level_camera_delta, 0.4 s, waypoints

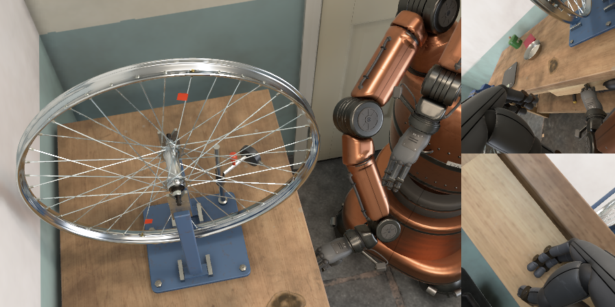R 150 1491 607, -58 78 -23, -72 -62 -32, 21, tips 13 23 104, 20 55 105, 5 58 106, -8 34 56. L 319 1155 713, 0 100 0, 57 0 82, 81, tips 13 10 103, 18 -89 104, 3 -89 105, -11 -90 102. Camera 2245, -4 83 55, 100 5 0

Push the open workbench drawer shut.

R478501496498500503499t500500500i500500500m500500501r500500500 L500500500
